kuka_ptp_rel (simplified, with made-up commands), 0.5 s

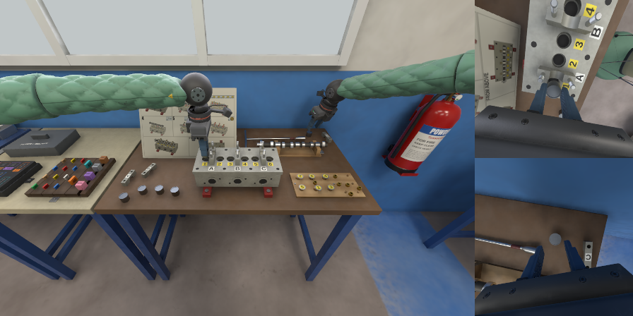R joints -65 138 44 82 112 -47 6, 957 -380 67, 29 12 -95, 38 -92 0, 40. L joints 100 43 -96 118 -84 87 -16, 665 114 143, 0 0 -100, -100 1 0, 27. Torso joints 562. Base. Head 0 39. Camera 149 -1 531, 77 0 -64, 0 -100 0

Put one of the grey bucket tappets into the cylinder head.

L: PTP_REL {A1 -1.12, A2 -0.22, A3 -1.49, A4 -0.04, A5 -1.73, A6 -1.58, A7 0.62}
L: GRIP(0.4)
